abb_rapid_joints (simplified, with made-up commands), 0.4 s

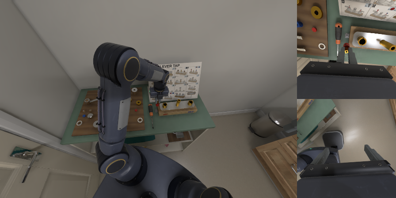R joints 28 -6 23 82 -18 101 -9, 331 -351 1287, 0 0 -100, 0 -100 0, 110. L joints -32 34 -29 101 -6 52 44, 460 161 1006, -1 0 -100, 55 -84 -1, 10. Torso joints 576. Base. Head 25 52. Camera 40 31 1584, 56 27 -78, 43 -90 0
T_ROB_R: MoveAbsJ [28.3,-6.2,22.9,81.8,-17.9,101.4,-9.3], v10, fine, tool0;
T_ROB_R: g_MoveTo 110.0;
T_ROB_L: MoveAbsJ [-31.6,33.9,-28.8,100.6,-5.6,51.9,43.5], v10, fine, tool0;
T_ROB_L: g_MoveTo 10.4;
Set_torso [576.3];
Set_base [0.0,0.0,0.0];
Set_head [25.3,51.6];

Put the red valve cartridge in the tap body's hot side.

T_ROB_R: MoveAbsJ [28.3,-6.3,22.9,81.9,-17.8,101.4,-9.4], v10, fine, tool0;
T_ROB_L: MoveAbsJ [-31.2,42.2,-25.7,89.7,-2.8,55.1,44.7], v200, fine, tool0;
T_ROB_L: g_MoveTo 0.0;
Set_base [0.1,0.0,0.0];
